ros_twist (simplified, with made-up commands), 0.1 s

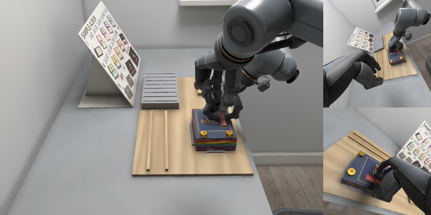R 469 20 54, -6 -1 -100, 99 -9 -6, 9, tips 17 29 108, 25 64 109, 6 44 68, -13 42 60. L 503 253 252, 0 0 -100, -44 90 0, 21, tips 17 -28 123, 25 -65 125, 6 -66 125, -13 -40 66. Base. Camera 551 816 582, 10 -84 -53, -99 -11 -1

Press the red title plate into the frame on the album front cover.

right_twist: {linear: {x: -0.004, y: -0.001, z: 0.009}, angular: {x: 0.00, y: 0.00, z: 0.00}}
right_gripper: {position: 0.008}
right_thumb: {thumb_x: 0.000, thumb_y: 0.000, thumb_z: 0.000}
right_index: {index_x: 0.000, index_y: 0.000, index_z: 0.000}
right_middle: {middle_x: 0.000, middle_y: -0.006, middle_z: 0.018}
right_ring: {ring_x: 0.000, ring_y: 0.000, ring_z: 0.000}
left_twist: {linear: {x: 0.000, y: 0.000, z: 0.000}, angular: {x: 0.00, y: 0.00, z: 0.00}}
left_gripper: {position: 0.021}
left_thumb: {thumb_x: 0.000, thumb_y: 0.000, thumb_z: 0.000}
left_index: {index_x: 0.000, index_y: 0.000, index_z: 0.000}
left_middle: {middle_x: 0.000, middle_y: 0.000, middle_z: 0.000}
left_ring: {ring_x: 0.000, ring_y: 0.000, ring_z: 0.000}
cmd_vel: {linear: {x: 0.000, y: 0.000}, angular: {z: 0.00}}
